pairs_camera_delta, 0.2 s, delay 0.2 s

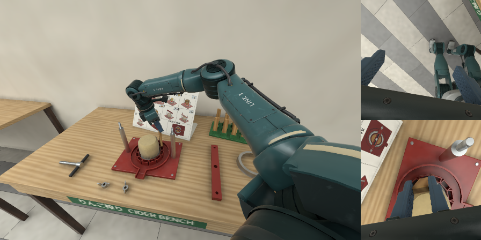R -98 36 621, 32 71 62, 36 52 -78, 24. L -459 134 87, 1 83 56, 89 -26 37, 110. Base. Head -35 34. Camera 551, 0 -83 -56

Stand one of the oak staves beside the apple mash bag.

R: position x=+0 y=+14 z=+10 rotation rx=+0.1 ry=-0.1 rz=+0.1 grip=-12 | L: position x=+0 y=+0 z=+0 | base forward=+0 left=+0 turn_left=+0.0
